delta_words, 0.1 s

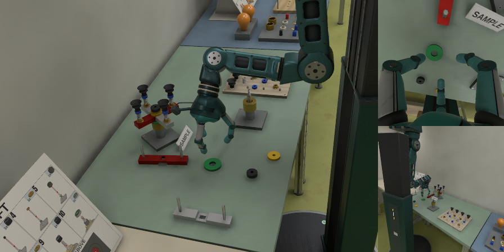R -29 794 1006, 0 100 1, 51 -1 86, 73, tips 0 -45 152, 38 22 152, -39 22 152. Base. Camera 877, -7 59 81, 99 12 0

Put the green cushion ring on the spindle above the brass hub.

R left 4 down 29 near 19 tipnear 1 ccw 6 open 1t500500500i500500500m499500500 B500500500
